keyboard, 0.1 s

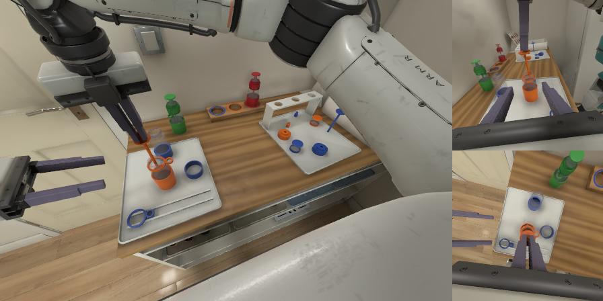R -208 245 266, -7 99 13, 90 0 43, 7. L -321 321 210, 83 32 45, 48 0 -88, 72. Base. Head -20 49. Camera 1342, 0 75 66, 100 0 0

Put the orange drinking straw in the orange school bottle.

R> f16 k2 l1 x2
